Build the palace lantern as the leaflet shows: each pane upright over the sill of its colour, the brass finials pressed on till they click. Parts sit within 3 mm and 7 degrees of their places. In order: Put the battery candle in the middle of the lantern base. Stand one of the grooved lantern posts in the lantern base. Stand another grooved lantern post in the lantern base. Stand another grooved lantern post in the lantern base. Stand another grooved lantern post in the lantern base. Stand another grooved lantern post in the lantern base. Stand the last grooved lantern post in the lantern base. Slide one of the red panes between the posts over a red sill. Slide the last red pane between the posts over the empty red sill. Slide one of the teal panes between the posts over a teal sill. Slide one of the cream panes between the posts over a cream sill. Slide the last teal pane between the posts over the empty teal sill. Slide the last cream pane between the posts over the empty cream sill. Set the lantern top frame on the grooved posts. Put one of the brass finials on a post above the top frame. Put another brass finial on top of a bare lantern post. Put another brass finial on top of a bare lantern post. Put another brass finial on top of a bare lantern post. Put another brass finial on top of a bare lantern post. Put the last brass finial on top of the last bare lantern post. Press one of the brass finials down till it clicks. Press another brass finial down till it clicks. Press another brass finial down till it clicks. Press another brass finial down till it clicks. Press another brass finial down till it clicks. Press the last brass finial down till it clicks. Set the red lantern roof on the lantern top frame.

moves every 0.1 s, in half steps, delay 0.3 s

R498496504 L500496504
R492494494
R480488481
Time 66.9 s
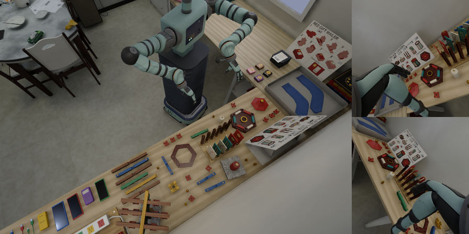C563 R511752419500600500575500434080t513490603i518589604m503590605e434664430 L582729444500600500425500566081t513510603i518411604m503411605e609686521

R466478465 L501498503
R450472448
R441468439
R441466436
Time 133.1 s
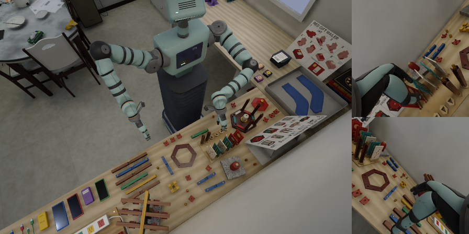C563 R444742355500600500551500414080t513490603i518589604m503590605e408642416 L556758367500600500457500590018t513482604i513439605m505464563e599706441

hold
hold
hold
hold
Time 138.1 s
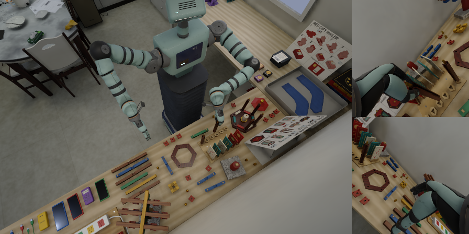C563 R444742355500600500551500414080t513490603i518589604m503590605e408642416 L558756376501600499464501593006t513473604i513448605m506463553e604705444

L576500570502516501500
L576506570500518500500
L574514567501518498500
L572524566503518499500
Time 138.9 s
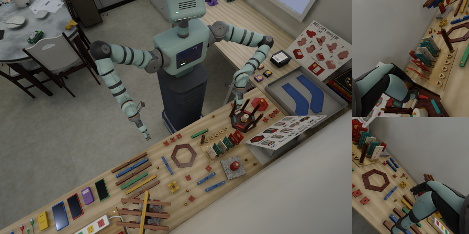C563 R444742355500600500551500414080t513490603i518589604m503590605e408642416 L590758405500600500490500599006t513473604i513448605m506463553e631701484

L517518515
L504504506
Le500492496
hold
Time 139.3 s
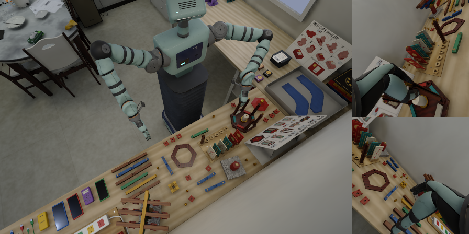C563 R444742355500600500551500414080t513490603i518589604m503590605e408642416 L600766413500600500499500600006t513473604i513448605m506463553e634701499

hold
hold
Lt500488497
hold
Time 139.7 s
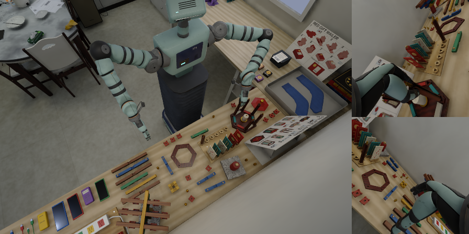C563 R444742355500600500551500414080t513490603i518589604m503590605e408642416 L600766414500600500499500600006t513473604i513448605m506463553e634700499

L497498501500502500500
hold
hold
hold
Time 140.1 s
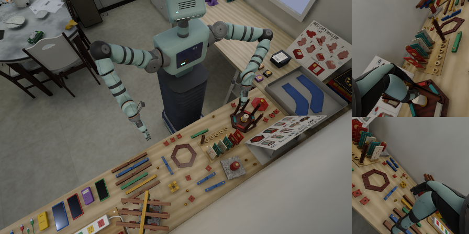C563 R444742355500600500551500414080t513490603i518589604m503590605e408642416 L600766414500600500499500600006t512474604i513448605m506463553e634700499

hold
hold
hold
L501498503502500501500
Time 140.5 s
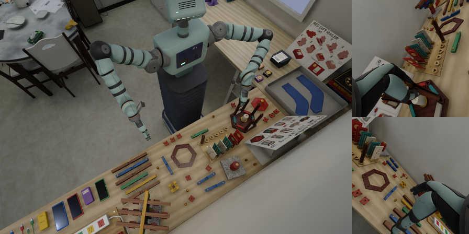C563 R444742355500600500551500414080t513490603i518589604m503590605e408642416 L599766413500600500500500600006t512474604i513448605m506463553e634700499

L503500504503504504500
L503504504
L501506503
L499508502
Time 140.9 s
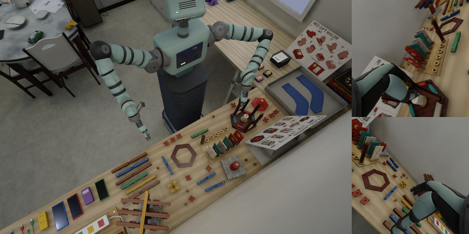C563 R444742355500600500551500414080t513490603i518589604m503590605e408642416 L600767414500600501500499600006t512474604i513448605m506463553e634700499

L499508502
L501506503
L501506503
L499506502
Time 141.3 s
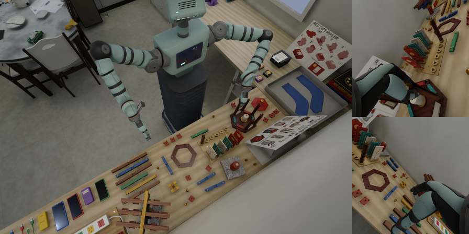C563 R444742355500600500551500414080t513490603i518589604m503590605e408642416 L600769414499600501502499600006t512474604i513448605m506463553e634700499

L499508502
hold
L499500502
hold
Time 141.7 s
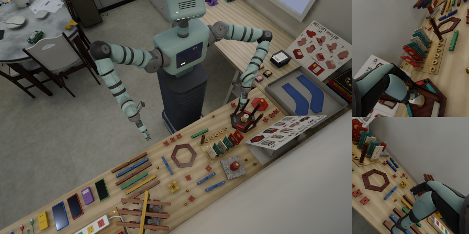C563 R444742355500600500551500414080t513490603i518589604m503590605e408642416 L600771414499600501502499600006t512474604i513448605m506463553e633702498

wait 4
Lt501494498i501506498
Lt501500500i500501500
Lt500501500i500499500
Lt500501500i500498500
Lt500502500i500498500
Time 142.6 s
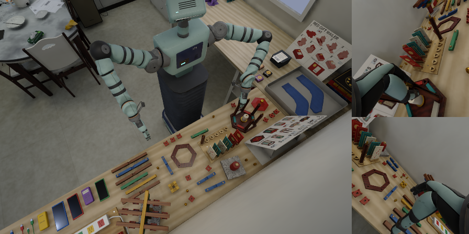C563 R444742355500600500551500414080t513490603i518589604m503590605e408642416 L600771414499600501502499600007t512474604i513447605m506463553e633702498

Lt500502500i500498500
Lt500502500i500498500
Lt500503500m500501504
Lm500501506
Li500499500m500501507
Lm500500505
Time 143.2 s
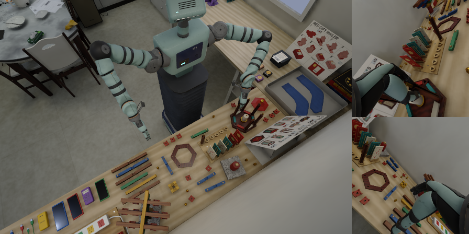C563 R444742355500600500551500414080t513490603i518589604m503590605e408642416 L600771414499600501502499600012t512477604i513444605m506463553e633702498

Lm499500504
hold
R499496502
R499494502e510500507 L501496503e502502501
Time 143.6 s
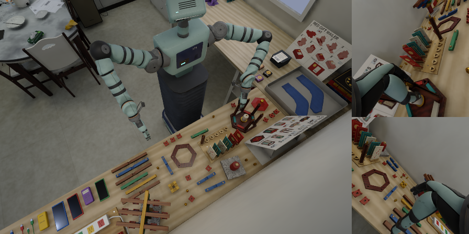C563 R444742355500600500551500414080t513490603i518589604m503590605e408642416 L600771414499600501502499600014t512479604i513442605m506464560e633702498

Re518502514 Le504506502
Re523504516 Le506512501
R501496503e523504516 Le506510501
Re520506513 L499496502e504510500
R498498504 L499496502e503506499
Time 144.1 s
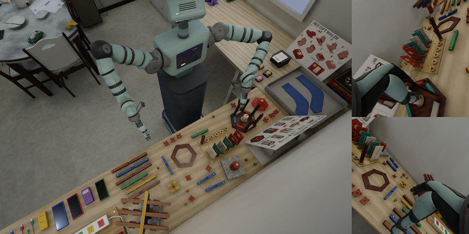C563 R444742355500600500551500414080t513490603i518589604m503590605e409643417 L600772414499600501502499600014t512479604i513442605m505464562e634703498

Le502502501
hold
R499498502
hold
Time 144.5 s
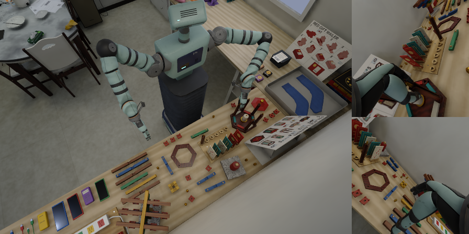C563 R444742355500600500551500414080t513490603i518589604m503590605e414644420 L600772414499600501501499600014t512479604i513442605m505464562e635705499

hold
L499476502t501503500i500497500
L497450501
L489436495500496500500t500502500
